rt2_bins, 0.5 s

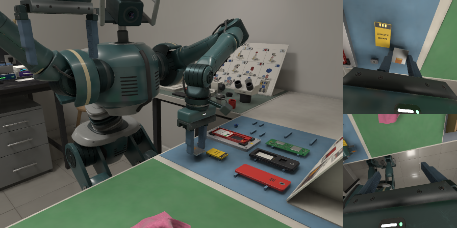R 311 -356 1140, 0 0 -100, 0 -100 0, 110. L 395 -43 858, 0 0 -100, -9 -100 0, 38. Base. Camera 796 -591 1195, -63 70 -33, 74 67 0

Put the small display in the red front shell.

0 128 128 128 128 128 128 0 144 210 140 128 127 136 171 128 128 128
